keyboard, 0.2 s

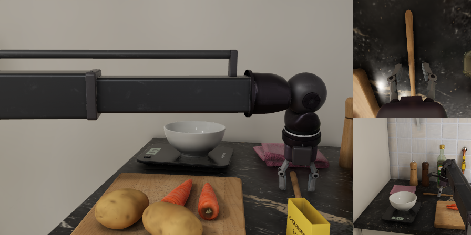R 238 282 788, 6 96 26, 98 0 -19, 42. Camera 297, 0 18 98, 100 0 0

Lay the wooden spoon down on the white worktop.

> r10
